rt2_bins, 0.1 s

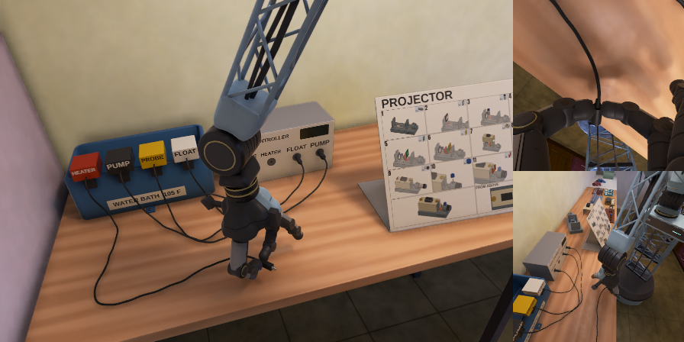R 668 73 46, -12 -2 -99, -7 -100 3, 6, tips 0 -17 157, 30 103 172, 0 12 159, -30 104 172. Camera 403 504 617, 42 -71 -56, -88 -47 -7

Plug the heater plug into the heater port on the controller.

0 131 119 131 128 128 150 255 128 128 128 128 127 128 128 128 128 128 126 129
